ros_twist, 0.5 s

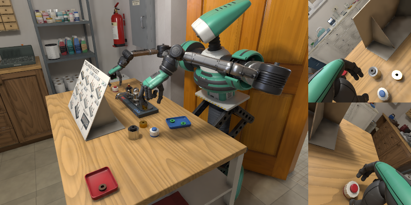R 512 -471 53, 1 1 -100, 91 -42 1, 53, tips 15 12 125, 24 81 126, 6 80 125, -10 41 60, -22 40 54. L 555 148 172, 0 0 -100, -97 26 0, 40, tips 15 -19 124, 24 -74 125, 7 -74 125, -10 -40 66, -21 -39 59. Base. Camera 904 801 519, -43 -79 -43, -87 49 -3

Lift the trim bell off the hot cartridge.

right_twist: {linear: {x: -0.024, y: 0.167, z: 0.123}, angular: {x: -0.01, y: 0.00, z: 0.35}}
right_gripper: {position: 0.064}
right_thumb: {thumb_x: 0.000, thumb_y: 0.000, thumb_z: 0.000}
right_index: {index_x: 0.000, index_y: 0.002, index_z: 0.000}
right_middle: {middle_x: 0.000, middle_y: 0.002, middle_z: 0.000}
right_ring: {ring_x: 0.000, ring_y: -0.001, ring_z: 0.006}
right_little: {little_x: 0.000, little_y: -0.002, little_z: 0.005}
left_twist: {linear: {x: 0.000, y: 0.000, z: 0.000}, angular: {x: 0.00, y: 0.00, z: 0.00}}
left_gripper: {position: 0.040}
left_thumb: {thumb_x: 0.000, thumb_y: 0.000, thumb_z: 0.000}
left_index: {index_x: 0.000, index_y: 0.000, index_z: 0.000}
left_middle: {middle_x: 0.000, middle_y: 0.000, middle_z: 0.000}
left_ring: {ring_x: 0.000, ring_y: 0.000, ring_z: 0.000}
left_little: {little_x: 0.000, little_y: 0.000, little_z: 0.000}
cmd_vel: {linear: {x: 0.000, y: 0.000}, angular: {z: 0.000}}
